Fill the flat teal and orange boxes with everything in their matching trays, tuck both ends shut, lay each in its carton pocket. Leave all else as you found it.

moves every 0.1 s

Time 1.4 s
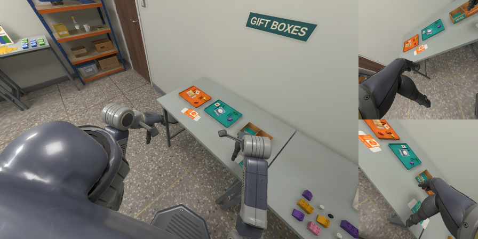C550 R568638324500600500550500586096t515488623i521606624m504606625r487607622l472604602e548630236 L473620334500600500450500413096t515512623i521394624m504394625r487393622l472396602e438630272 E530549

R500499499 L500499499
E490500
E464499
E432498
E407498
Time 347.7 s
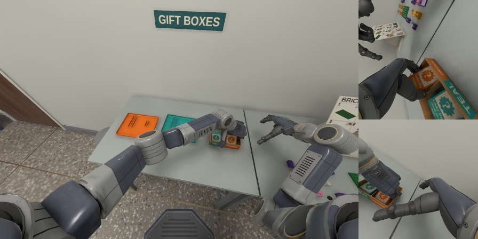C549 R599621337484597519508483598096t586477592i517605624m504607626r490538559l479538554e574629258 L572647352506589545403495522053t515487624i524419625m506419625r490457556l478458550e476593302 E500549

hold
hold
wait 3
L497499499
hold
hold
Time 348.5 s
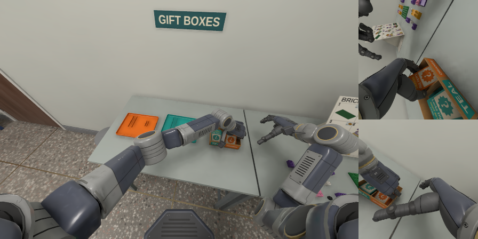C549 R599621337484597519508483598096t586477592i517605624m504607626r490538559l479538554e574629258 L572647352506589545403495522053t515487624i524419625m506419625r490457556l478458550e476593302 E500549

hold
Lt501492499i500505499
Lt500497500i500502500m500501500
Lt500501500i500499500m500499500
Lt500502500i500498500m500498500
Lt500503500i500497500m500496500
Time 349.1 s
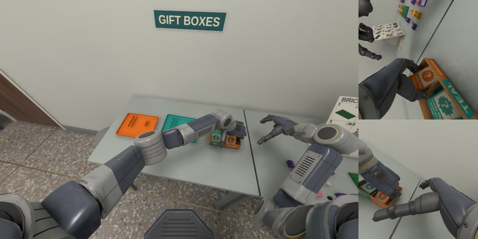C549 R599621337484597519508483598096t586477592i517605624m504607626r490538559l479538554e574629258 L572647352506589545403495522057t515489624i524417625m506418625r490457556l478458550e476593302 E500549

Lt500503500i500497500
L499500499i500498500r500501502l500501501
L499499499r500502503l500501503
L499496498r500502507l501502506
L498492498r500500505l501501504
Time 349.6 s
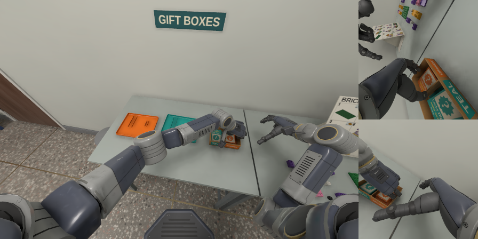C549 R599621337484597519508483598096t586477592i517605624m504607626r490538559l479538554e574629258 L572646352506589545403495522062t515492624i524415625m506415625r490459561l478460555e476593302 E500549

L498487499r500501503l501502504
L499482499r500500502l501501503
L499475499r500500502
L499469499r500500502l500500502e498486508
L499468499r500500502
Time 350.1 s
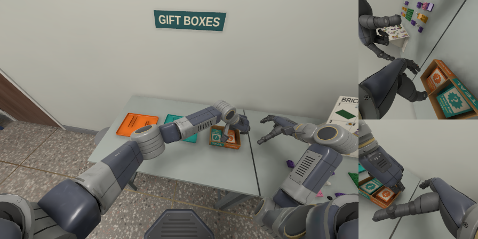C549 R599621337484597519508483598096t586477592i517605624m504607626r490538559l479538554e574629258 L572634352506589545403495522062t515492624i524415625m506415625r490459565l479461559e474589305 E500549

L499472499l500500501
L499483499r500501501
L499493499
hold
hold
R500497495t471502521i498501500m500452485r500502507l500501503 L491492495499496500500t500508500i500492500m500491500
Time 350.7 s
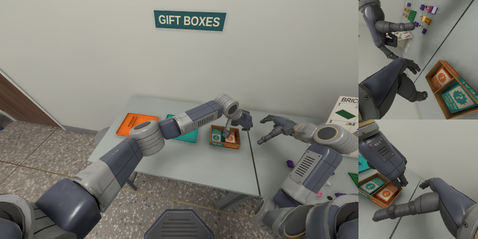C549 R599621337484597519508483598096t586477592i517605624m504607626r490538559l479538554e574629258 L572628352506589545403495522062t515492624i524415625m506415625r490460566l479461559e474586306 E500549

R501495491t437509531m501437450 L481486490500492500500t500516500i500483500m500483500
R501494490t435511526m502450450l500500503 L472484487500490500500t500519499i500484500m500481500
R500494490 L467485485500490500500
R500494490l500500502 L464485484500490500500i500495499e469506505
R501494490m500500498 L464487483500490500500e470505503
